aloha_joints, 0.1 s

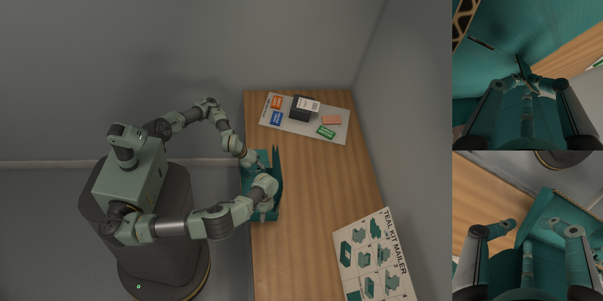R joints 111 -4 -124 76 -80 75 124, 519 61 954, 0 1 -100, -20 98 0, 46, tips 0 -30 147, 26 15 146, -28 16 148. L joints 37 59 -45 133 66 -105 6, 489 304 906, 63 5 -77, -9 100 0, 0, tips 0 9 146, 5 -4 145, -4 -4 145. Torso joints 364. Base. Camera 509 -607 2356, -12 56 -82, 98 21 0
[0.647, 1.024, -0.794, 2.328, 1.155, -1.825, 0.111, 0.00, 0.000, 0.009, 0.146, 0.005, -0.004, 0.145, -0.004, -0.004, 0.145, 1.929, -0.070, -2.159, 1.321, -1.389, 1.307, 2.157, 0.32, 0.000, -0.030, 0.147, 0.026, 0.015, 0.146, -0.028, 0.016, 0.148, 0.364, 0.000, 0.000, 0.000]

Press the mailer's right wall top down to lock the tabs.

[0.646, 1.022, -0.795, 2.321, 1.156, -1.825, 0.109, 0.27, 0.000, -0.019, 0.125, -0.026, 0.015, 0.114, 0.029, 0.017, 0.111, 1.931, -0.070, -2.158, 1.319, -1.387, 1.312, 2.153, 0.31, 0.000, -0.031, 0.147, 0.026, 0.015, 0.146, -0.026, 0.015, 0.147, 0.364, 0.000, 0.000, 0.000]
